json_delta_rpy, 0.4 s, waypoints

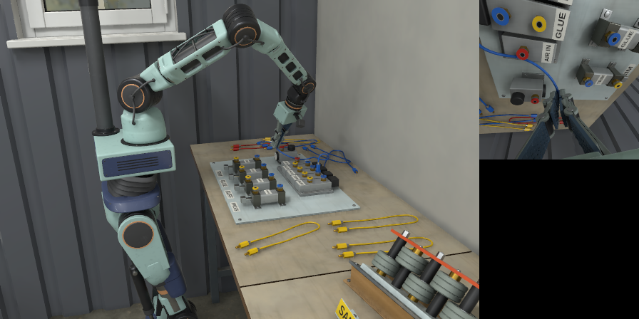R 526 119 959, -15 47 -87, -95 -30 0, 3. Base. Camera -121 -1340 1454, 31 89 -33, 94 -33 -3

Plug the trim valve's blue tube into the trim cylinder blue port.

{"arm": {"position": {"x": -7.3, "y": 4.9, "z": -53.4}, "rotation": {"roll": 2.2, "pitch": 0.8, "yaw": -2.2}, "grip": 0.00}}
